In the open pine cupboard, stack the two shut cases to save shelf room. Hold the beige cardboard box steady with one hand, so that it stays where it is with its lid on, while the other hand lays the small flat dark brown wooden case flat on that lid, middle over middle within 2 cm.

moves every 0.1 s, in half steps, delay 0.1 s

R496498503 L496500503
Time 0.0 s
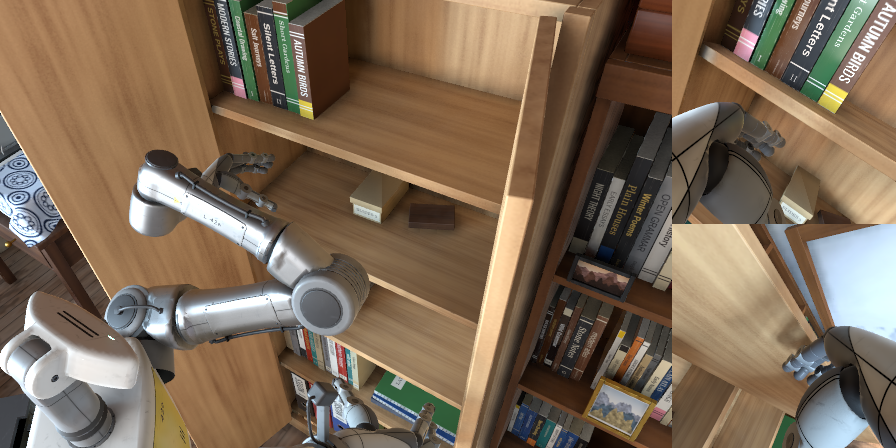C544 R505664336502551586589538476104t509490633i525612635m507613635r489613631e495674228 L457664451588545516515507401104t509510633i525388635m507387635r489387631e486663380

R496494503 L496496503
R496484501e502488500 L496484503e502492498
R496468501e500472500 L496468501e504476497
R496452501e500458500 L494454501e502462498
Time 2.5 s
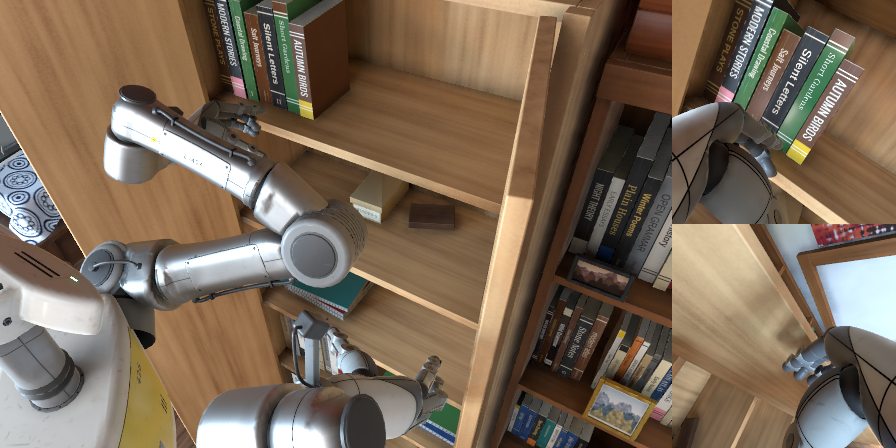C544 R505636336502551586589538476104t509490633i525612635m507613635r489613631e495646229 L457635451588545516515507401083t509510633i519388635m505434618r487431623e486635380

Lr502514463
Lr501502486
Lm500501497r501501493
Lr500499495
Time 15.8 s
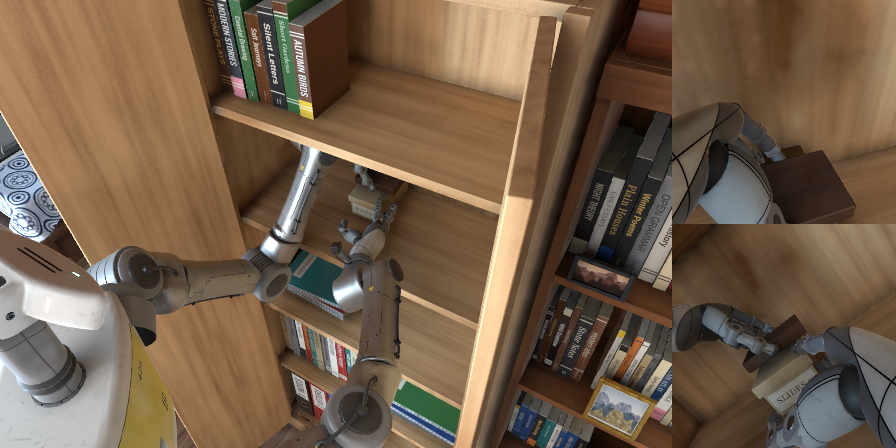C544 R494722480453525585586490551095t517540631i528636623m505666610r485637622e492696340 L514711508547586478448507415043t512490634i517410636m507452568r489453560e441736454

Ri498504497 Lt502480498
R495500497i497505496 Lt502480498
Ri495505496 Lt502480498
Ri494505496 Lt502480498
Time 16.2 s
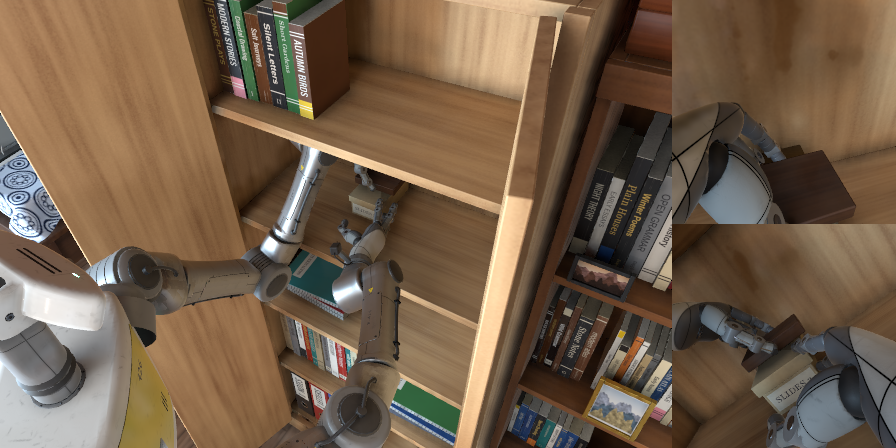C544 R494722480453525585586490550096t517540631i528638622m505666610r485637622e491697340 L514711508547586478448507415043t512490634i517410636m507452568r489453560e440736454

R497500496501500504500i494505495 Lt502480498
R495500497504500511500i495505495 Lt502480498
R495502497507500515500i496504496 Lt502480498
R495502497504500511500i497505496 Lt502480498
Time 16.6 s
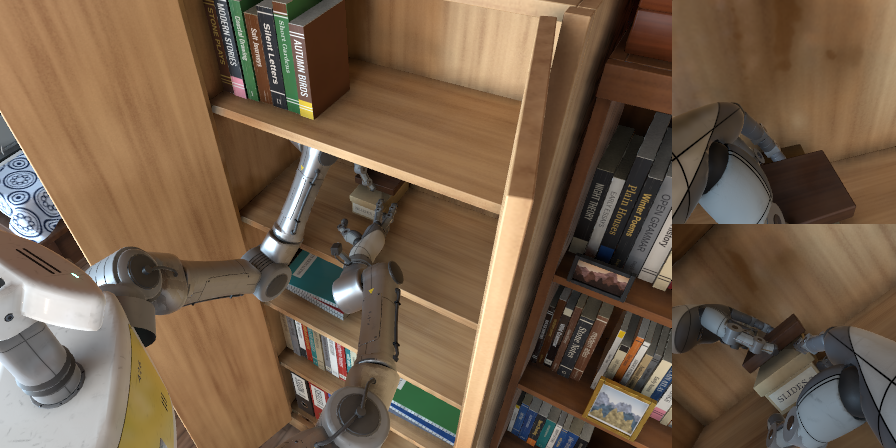C544 R493722480452521585586492550097t517540631i527640620m505666610r485638621e491697340 L514711508547586478448507415043t512490634i517410636m507452568r489453560e440736454

R497502496r499497502 Lt502480498
Rr499495503 Lt502480498
Ri495501499r498493504 Lt502480498
R495502497498500502500r498492504 Lt502480498
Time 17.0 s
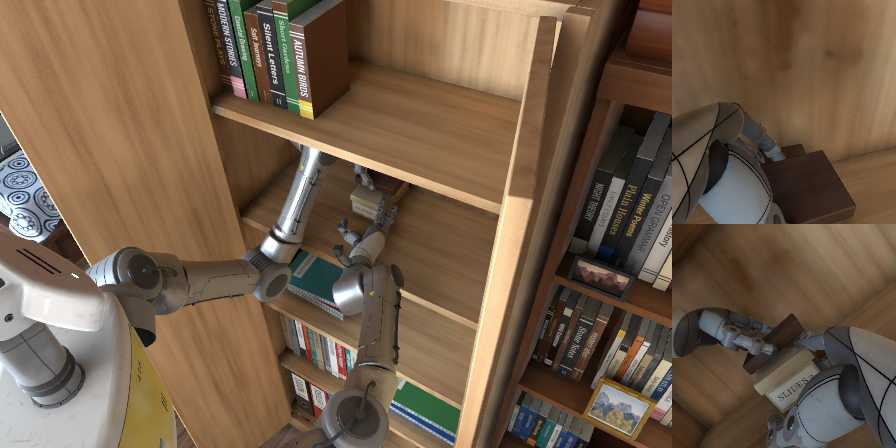C544 R494722480452519586586493550098t517540631i528643618m505666610r486638621e490699340 L514711508547586478447507415043t512490634i517410636m507452568r489453560e441736454

R495502497496500499500r498492504 Lt502480498
R493500497495500497500r499492504 Lt502480498
Rr499493504 Lt502480498
Rr501495504 Lt502480498
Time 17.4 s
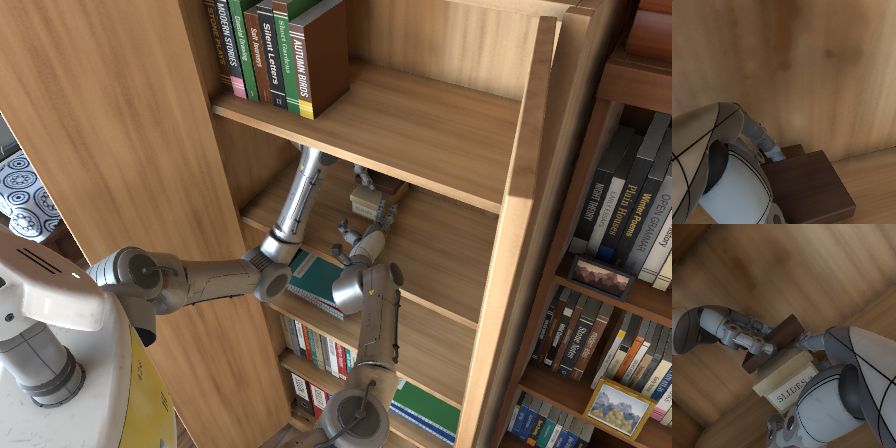C544 R494722480453521586586491550098t517540631i527642619m505666610r484635622e490698340 L514711508547586478448507415043t512490634i517410636m507452568r489453560e440736454

Rr503496504
R495500495r504496503
Rr505498502 L498498498498500500500
Rr505499500 L499502504496500501500
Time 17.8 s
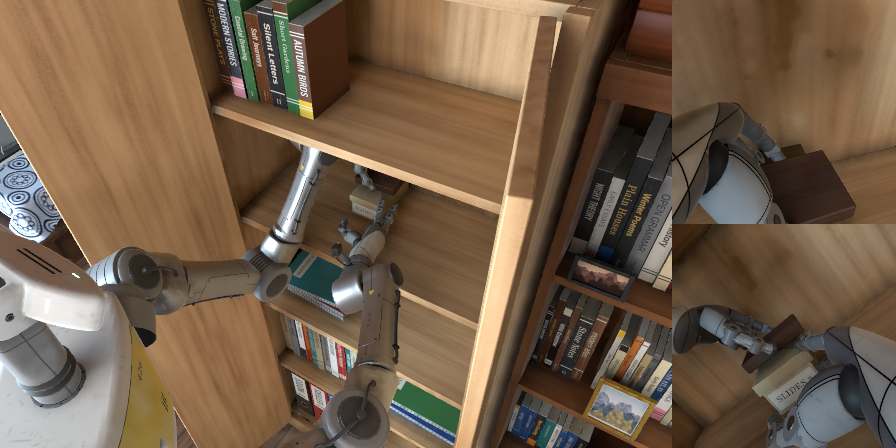C544 R494722480453522586586491550098t517540631i527642618m505666610r485636623e490698340 L514711508547586478448507415043t512490634i517410636m507452568r489453560e440736454

Rr504500499 L497506507496500503500
Rr503503496 L497506505496500503500
Rr500503496 L496504501496500503500
Rr497502498 L498502498
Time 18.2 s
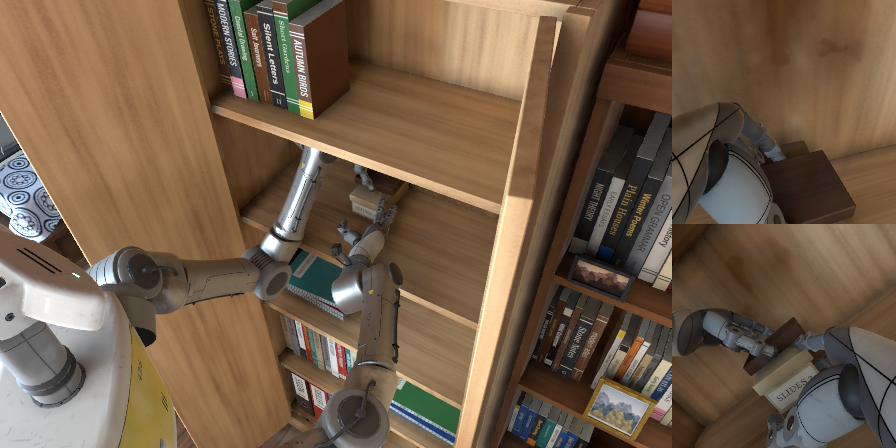C544 R493722480453521586586492550098t517540631i527642618m505666610r488638620e490698340 L514712509545586475447503415043t512490634i517410636m507452568r489453560e441736455

Rr496499501 L500500498498500500500
Rr498498502
Rr500498502
hold
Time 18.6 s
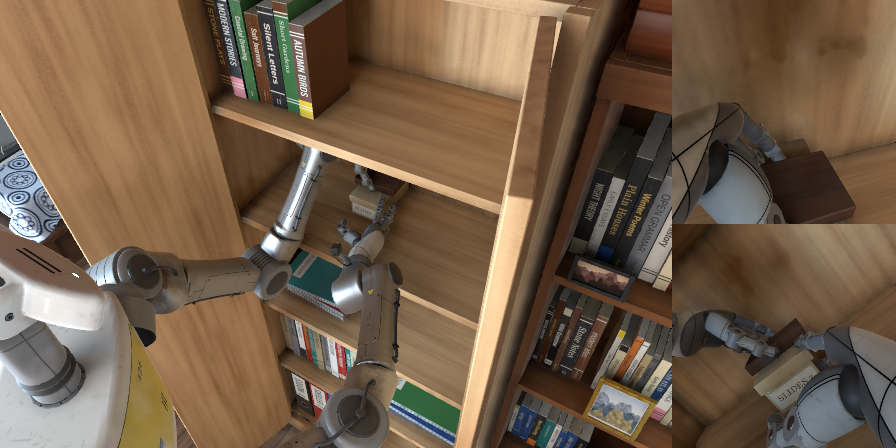C544 R493722480452521585586492550098t517540631i527643618m505666610r485638620e490698340 L514713509545585474447502415043t512490634i517410636m507452568r489453560e441736455

Rr500498502
Rr500497503 Lt502488499i500512499
Rr500496503 Lt500498500i500502500
Rr501495503 L497498496t500501500i500499500
Rr501495503
Li500499500
Rr501496502 Lt500501500
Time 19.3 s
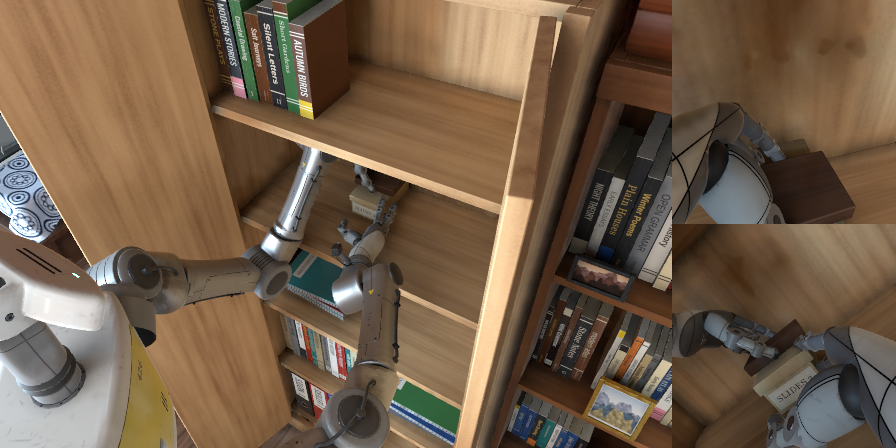C544 R493722480453521585586492550098t517540631i527642618m505666610r485636622e491698340 L514713509545585474447502415046t512492634i517408635m507452568r489453560e441736455

Rr501497501 Lt499504500i500496500
Rr500499500 Lt498509500i500490500m500501505r500502504
Rr500499499 Lt499508500m500502508r500501505
Rr500499500 Lt500504500i500495500m500501509r500501506
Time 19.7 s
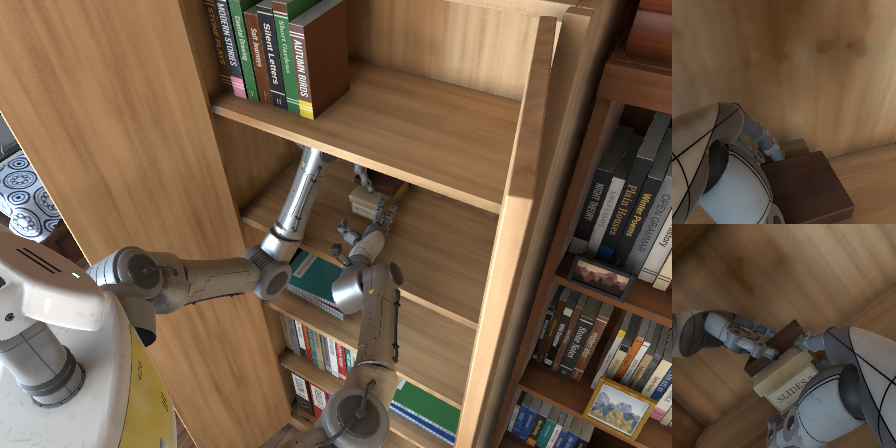C544 R493722480453521585586492550098t517540631i527642618m505666610r485636622e490698340 L514713509545585474447502415052t511496634i517403636m507452569r489454561e441736455

Lm500500507r500501506
Rr501499502 Lt500499500r500501505
Rr501497503 Lm500500503r500502504
Rr501496504
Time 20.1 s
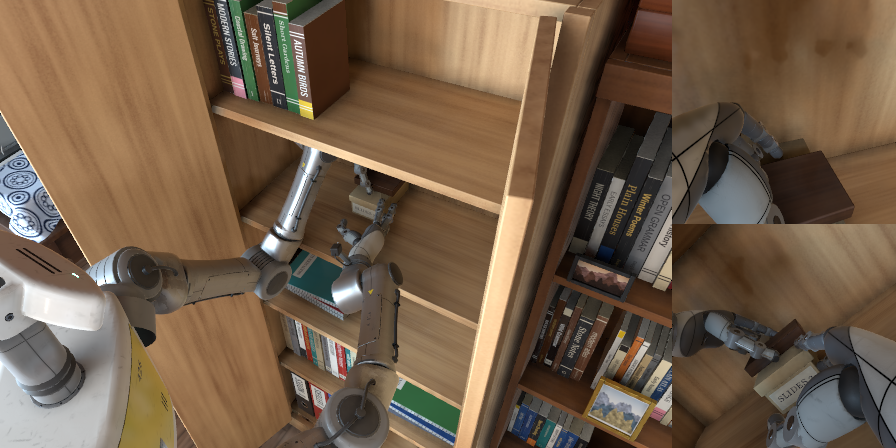C544 R493722480452521585586492550098t517540631i527642618m505666610r485637621e490698340 L514713509545585474447502415058t510500634i517398636m507453579r489456569e441736455

hold
Lt500503500i500497500
R495498497r500497502 L498494498t499505500i500495500
R495496497r500499499 L496492501501498496500t499505500
R495494497r500503497 L494490499505496493500
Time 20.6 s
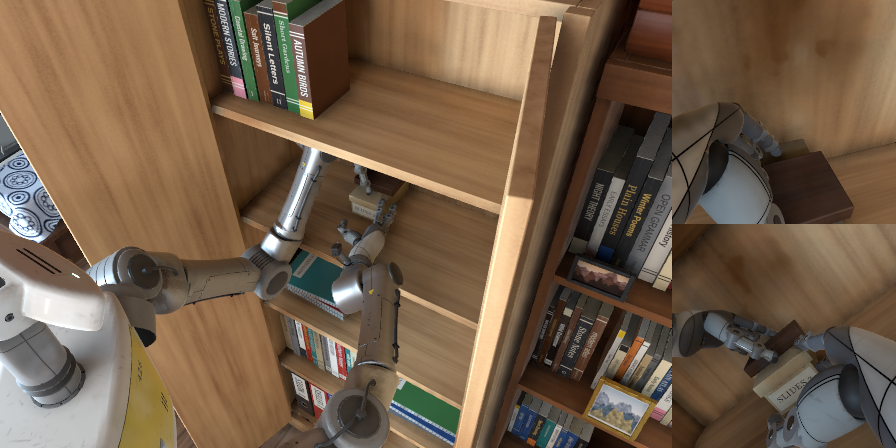C544 R493722480453522585586492550098t517540631i527642618m505666610r485636623e490698340 L514713509545585474447502415064t510503634i516394636m507453580r489457571e441736455

R497492494r500505495 L491488498504494491500
R498490488500500502500r500503497 L488484492506494489500
R499488482502502502500i497501499r500499500 L483484487508494488500
R500484476502504502500i497501499r500497502 L480482479508496486500
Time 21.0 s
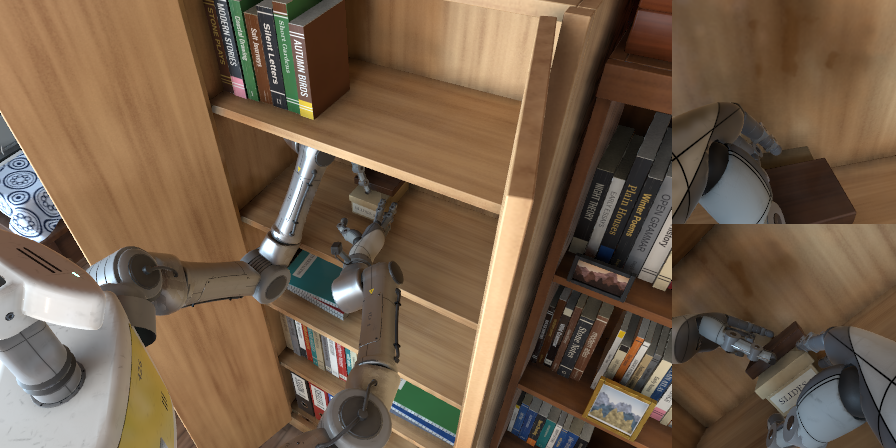C544 R494721479453521586586492550098t517540631i524642618m505666610r485640619e491698339 L512710509552583479451509413066t509505634i516393636m507453580r489457571e440738453

R498480470502504500500r500497503 L476482470508498486500
R495476462502504500500 L470482461510500486500
R488474457502504500500e511530461 L467482453510502486500
R485478452e512530457 L465484443510504486500
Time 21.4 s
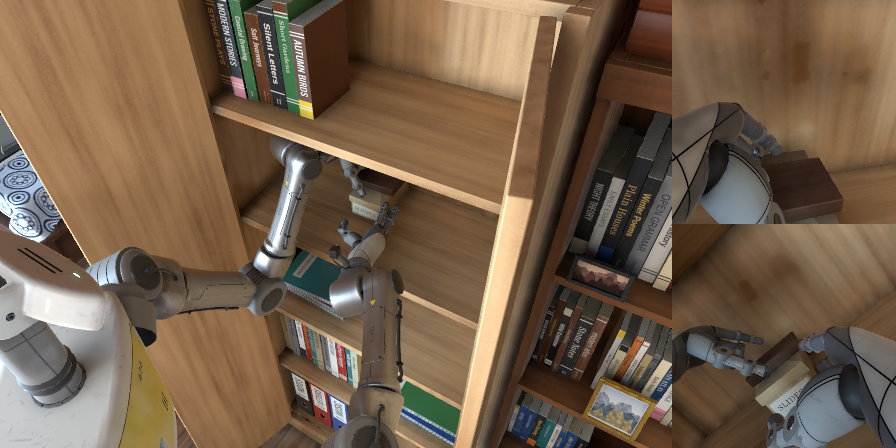C544 R494717474456520587588492547098t517540631i521643617m505666610r485637622e493705332 L508707503560579485454519413066t509505634i516393636m507453580r489457571e437743449

R480482449502502500500e510532457 L464486436510506486500
R476490446e506538454 L463488430510508488500
R471494444502500502500e502538455 L462486426508510490500
R468500447 L462490426509512492500
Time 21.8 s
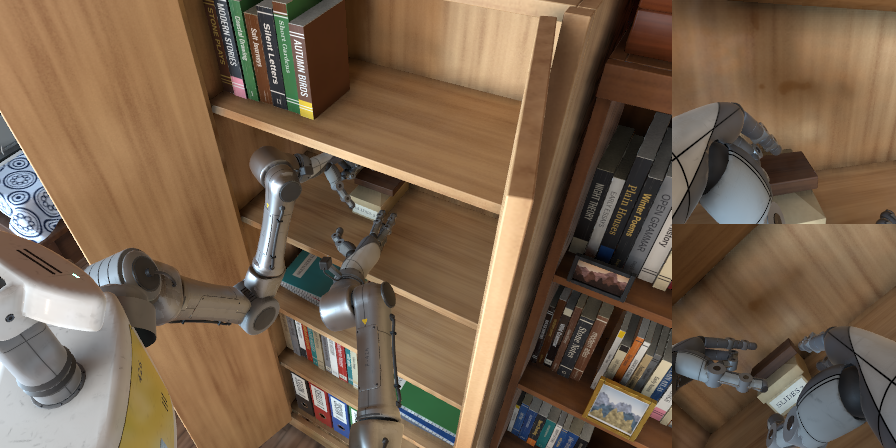C544 R490714463457520588589492545098t517540631i521643617m505666610r485637622e495714323 L501704491567574489453530417066t509505634i517393636m507453580r489457571e432751441

R469504451 L465492431507512493500
R470506459 L470494438507512493500
R478506469500498502500 L477494453
R487502484 L487496474502506500500
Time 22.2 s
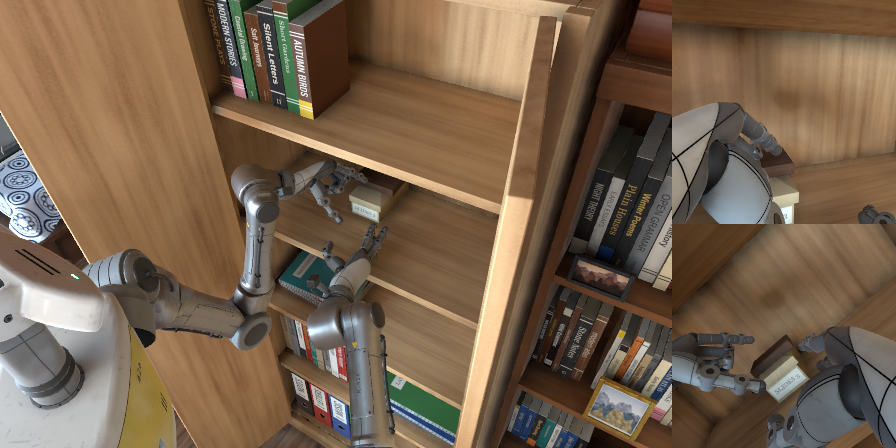C544 R484715454457519588589492545098t517540631i521643617m505666610r485637622e493723313 L494703477570571488449537422066t509505634i517393636m507453580r489457571e427757434

R493500495 L496498491
L500500498500502500500
hold
hold
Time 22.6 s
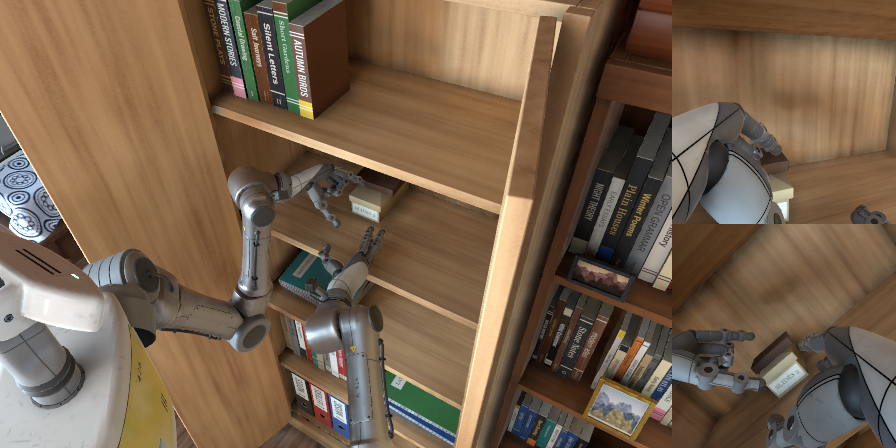C544 R484715454456519588589493546098t517540631i521643617m505666610r485637622e493723313 L494703476569571487448537423066t509505634i517393636m507453580r489457571e427757434

hold
hold
R499498496
R499498496 L499498496
hold
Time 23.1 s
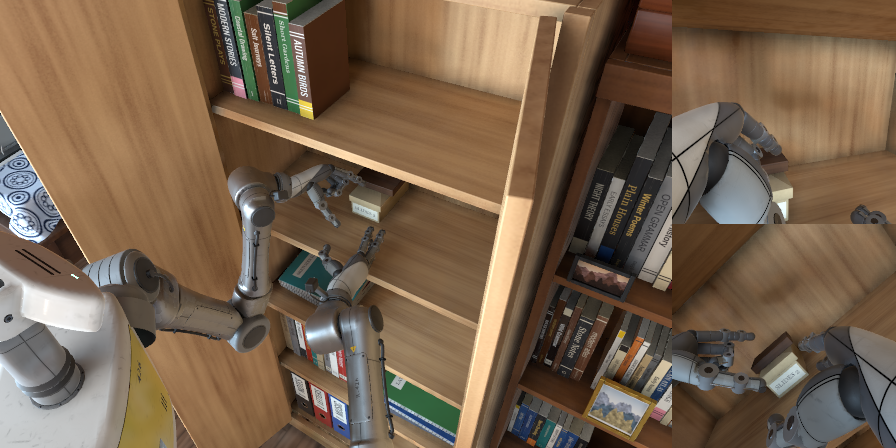C544 R484715453456519588589493546098t517540631i521643617m505666610r485637622e493723313 L494703476569571487448537423066t509505634i517393636m507453580r489457571e427757434

hold
hold
hold
hold
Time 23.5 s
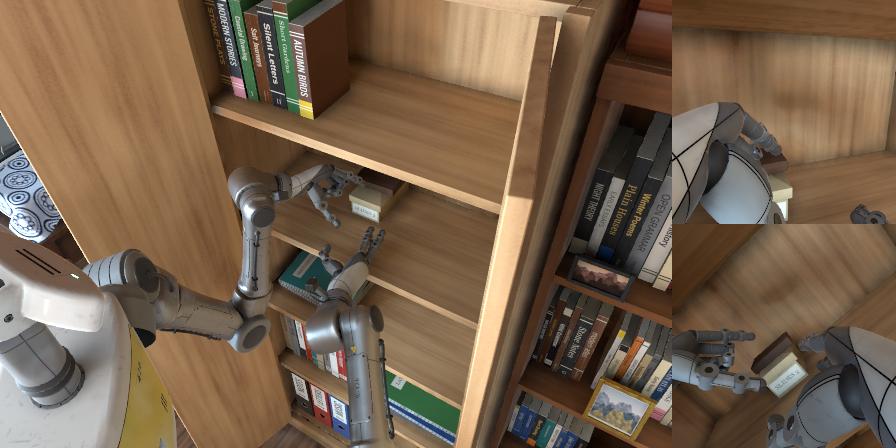C544 R484715453456519588589493546098t517540631i521643617m505666610r485637622e493723312 L494703476569571487448537423066t509505634i517393636m507453580r489457571e427757434

hold
hold
hold
hold
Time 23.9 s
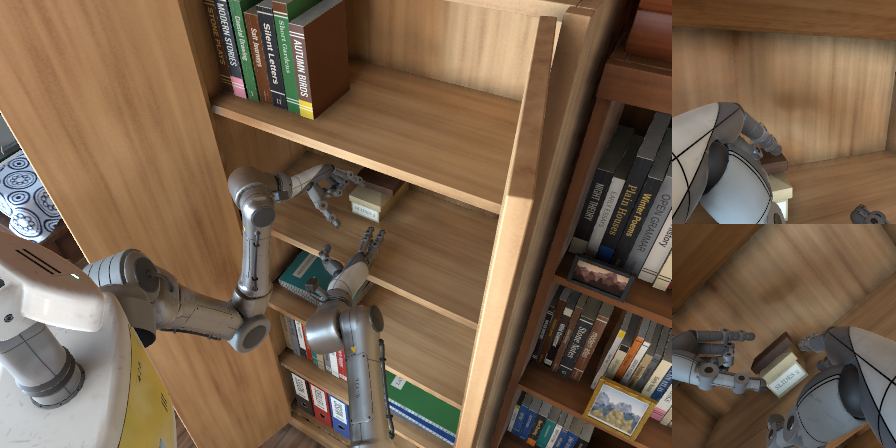C544 R484715453456519588589493546098t517540631i521643617m505666610r485637622e493723312 L494703476569571487448537423066t509505634i517393636m507453580r489457571e427757434

done
